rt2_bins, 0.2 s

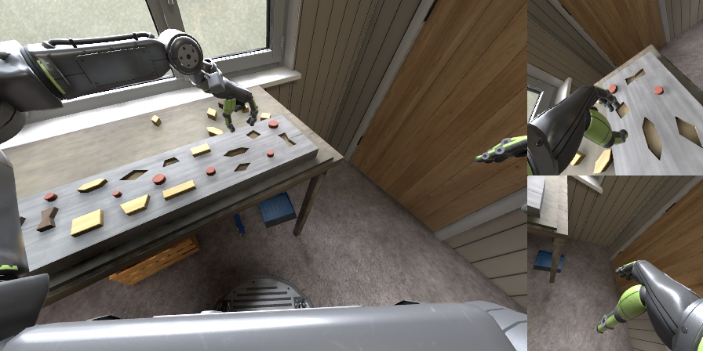R 279 -470 161, 1 0 -100, 99 -16 1, 96, tips 15 -12 123, 21 106 124, 4 106 125, -13 107 122, -28 104 102. L 544 43 115, 0 0 -100, -55 83 0, 46, tips 15 -16 124, 24 -77 125, 6 -77 125, -10 -41 66, -21 -39 60. Base. Head -2 51. Camera 96 -5 425, 63 -2 -78, -4 -100 0

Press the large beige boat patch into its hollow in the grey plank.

0 128 128 128 128 128 128 0 128 128 128 128 128 128 128 128 128 128 128 128 128 128 128 151 160 127 128 128 159 133 128 128 128 128 128 128 128 128 128 128 128 128 128 128 128 128 128 128 128 128
